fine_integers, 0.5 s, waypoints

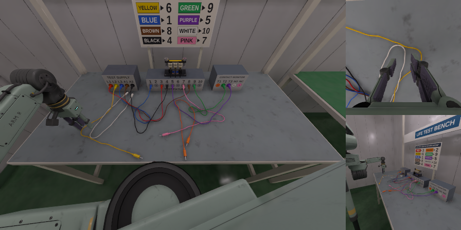R 638 278 69, 0 0 -100, 35 94 0, 36. Base. Head -18 52. Camera 227 -23 524, 59 -19 -79, -31 -95 0
63769,27799,6892,5606,30894,-66,3619,0,0,0,-3153,9063

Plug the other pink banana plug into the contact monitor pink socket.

63971,28128,1900,5683,30899,34,2019,0,3,2,-3151,9063
